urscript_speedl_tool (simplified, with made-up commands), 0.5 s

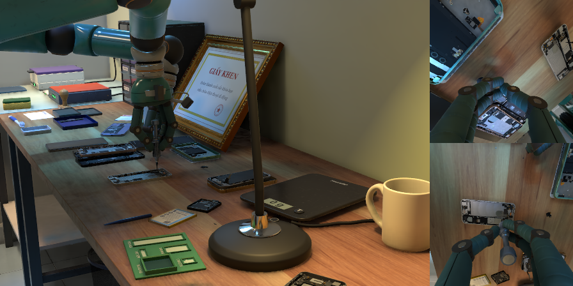R -139 315 1245, 1 100 0, 84 -1 55, 4, tips 0 -10 145, 12 10 146, -12 12 146. L -161 357 1396, -19 95 -23, -34 -29 -90, 0, tips 0 6 145, 12 -4 146, -12 -3 146. Base. Camera 391, -1 25 97, 100 2 0

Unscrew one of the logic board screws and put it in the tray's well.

right: speedl(in_tool([0.003, 0.007, 0.000, 0.00, 0.00, 1.96]), a=5)
right: rq_move(255)
right: set_thumb([0.000, 0.003, -0.002])
right: set_index([0.000, -0.002, -0.001])
right: set_middle([0.000, -0.002, -0.001])
left: speedl(in_tool([0.000, 0.000, 0.000, 0.00, 0.00, 0.00]), a=5)
left: rq_move(255)
left: set_thumb([0.000, 0.000, 0.000])
left: set_index([0.000, 0.000, 0.000])
left: set_middle([0.000, 0.000, 0.000])
set_base([0.000, 0.000, 0.000])
